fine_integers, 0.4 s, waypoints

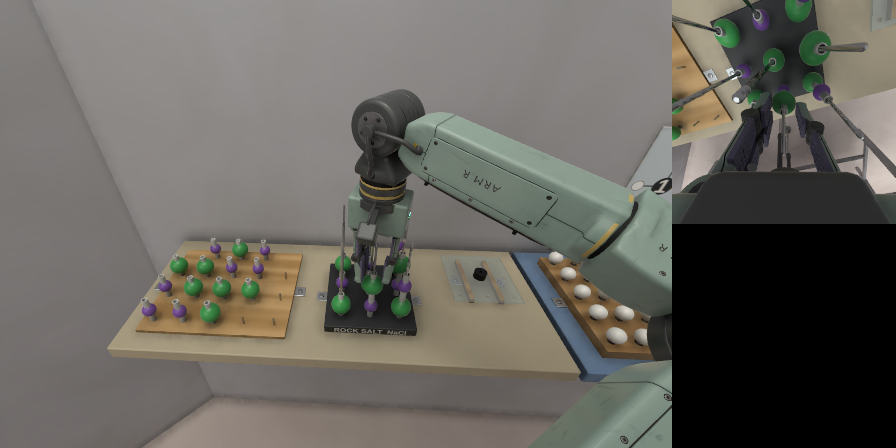R 629 -20 136, 0 0 -100, -26 -97 0, 30. Camera 243 8 501, 81 8 -58, 9 -100 0
62856,-2007,13626,31115,-4109,36,3012

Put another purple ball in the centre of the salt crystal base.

63203,-1006,22243,31115,-4107,35,2414
